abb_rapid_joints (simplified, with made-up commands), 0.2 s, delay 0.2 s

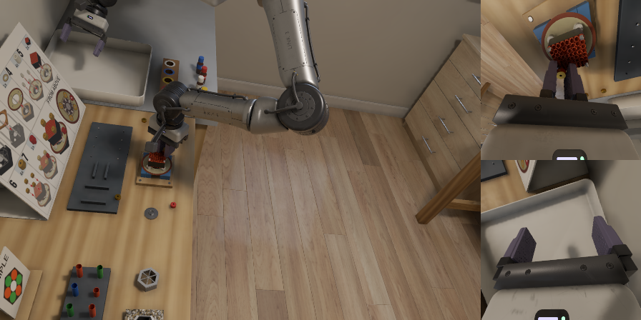R joints -62 -5 12 136 39 -33 123, 145 -257 927, 72 12 -68, 33 -92 19, 94. L joints 49 46 -102 121 42 -72 -95, 290 186 879, 0 0 -100, -1 -100 0, 16. Torso joints 587. Base. Camera 930 567 1657, -68 -18 -71, -47 85 23
T_ROB_R: MoveAbsJ [-62.3,-5.2,12.0,136.1,38.6,-32.8,123.5], v10, fine, tool0;
T_ROB_R: g_MoveTo 94.0;
T_ROB_L: MoveAbsJ [48.6,46.5,-102.3,120.5,41.6,-72.2,-95.2], v10, fine, tool0;
T_ROB_L: g_MoveTo 15.7;
Set_torso [586.8];
Set_base [0.0,0.0,0.0];

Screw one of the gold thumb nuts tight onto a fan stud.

T_ROB_R: MoveAbsJ [-62.4,-5.2,12.0,136.2,38.6,-32.9,123.5], v10, fine, tool0;
T_ROB_L: MoveAbsJ [58.2,44.4,-114.0,120.7,43.1,-66.7,-134.3], v300, fine, tool0;
T_ROB_L: g_MoveTo 29.8;
Set_torso [585.9];
Set_base [-0.2,-0.1,0.0];
